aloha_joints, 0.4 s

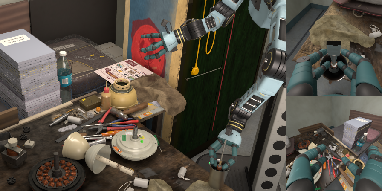R joints 27 -8 -62 83 -34 -66 153, 540 127 364, 89 13 -44, 15 -99 0, 98, tips 19 -28 131, 19 86 120, -19 27 131, -19 -30 131. L joints 17 67 -95 99 -10 -73 -113, 232 486 109, 34 64 -69, 89 -46 0, 30, tips 19 23 131, 19 -23 131, -19 -17 131, -19 16 131. Torso joints 829. Camera 524 1727 1172, 0 -84 -54, -100 -5 7
[0.291, 1.178, -1.663, 1.729, -0.176, -1.270, -1.978, 0.27, 0.019, 0.023, 0.131, 0.019, -0.023, 0.131, -0.019, -0.017, 0.131, -0.019, 0.016, 0.131, 0.479, -0.133, -1.090, 1.441, -0.591, -1.160, 2.678, 0.87, 0.019, -0.028, 0.131, 0.019, 0.086, 0.120, -0.019, 0.027, 0.131, -0.019, -0.030, 0.131, 0.829]

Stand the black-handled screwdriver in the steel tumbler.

[0.291, 1.186, -1.663, 1.742, -0.176, -1.278, -1.980, 0.29, 0.019, 0.024, 0.131, 0.019, -0.025, 0.131, -0.019, -0.024, 0.132, -0.019, 0.022, 0.132, 0.479, -0.132, -1.090, 1.443, -0.591, -1.160, 2.678, 0.88, 0.019, -0.028, 0.131, 0.019, 0.086, 0.120, -0.019, 0.027, 0.131, -0.019, -0.031, 0.132, 0.829]
